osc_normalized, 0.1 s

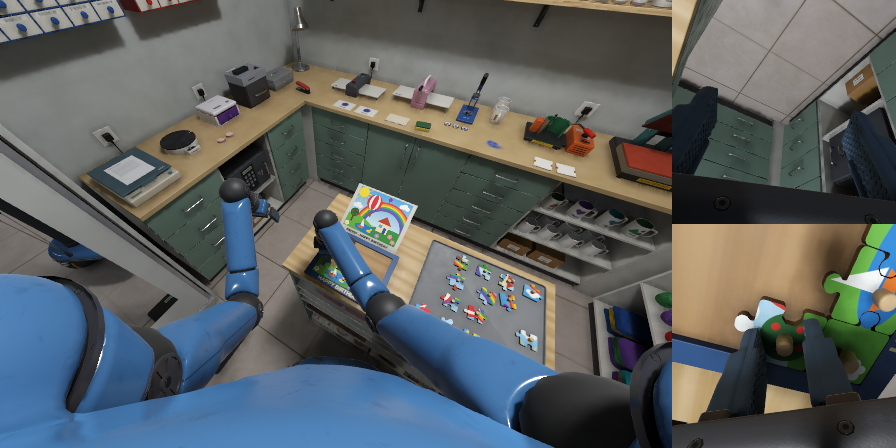R 522 80 38, 0 0 -100, -100 -5 0, 30. L 591 324 168, 35 -1 -94, 3 100 0, 94. Base. Camera 104 7 822, 59 6 -81, 9 -100 0

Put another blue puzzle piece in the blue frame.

[-0.004, 0.000, 0.014, 0.000, 0.000, 0.000, 0.36, 0.000, 0.000, 0.000, 0.000, 0.000, 0.000, -1.00, 0.000, 0.000, 0.000]
